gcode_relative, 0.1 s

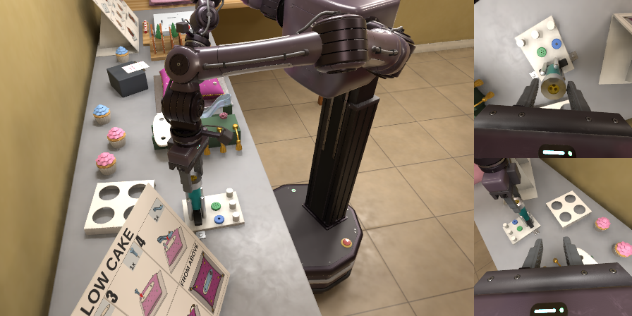R 506 -51 231, 59 43 -68, 59 -80 0, 36. L 592 163 136, 0 0 -100, 78 62 0, 50. Base. Camera 816 735 740, -39 -64 -66, -85 52 -1

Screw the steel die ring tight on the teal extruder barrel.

T2 G91 G1 X-0.1 Y0.3 Z-0.4 A0.0 B0.0 C8.7 S50.0
